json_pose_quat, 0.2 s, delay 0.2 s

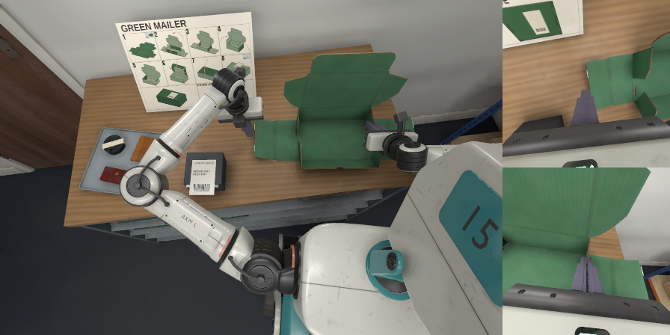R 529 -77 46, 74 9 -67, 12 -99 0, 2. L 454 326 72, 7 -12 -99, 10 -99 13, 0. Base. Camera 46 234 819, 35 9 -93, 11 -99 -5
{"right": {"position": [0.529, -0.077, 0.046], "rotation": [0.025, -0.912, -0.053, -0.406], "gripper": 0.002}, "left": {"position": [0.454, 0.326, 0.072], "rotation": [0.062, 0.996, 0.054, 0.033], "gripper": 0.000}, "base": [0.000, 0.000, 0.000]}

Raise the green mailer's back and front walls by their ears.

{"right": {"position": [0.527, -0.076, 0.036], "rotation": [0.024, -0.919, -0.060, -0.389], "gripper": 0.000}, "left": {"position": [0.424, 0.238, 0.104], "rotation": [0.030, 0.998, 0.053, 0.033], "gripper": 0.026}}
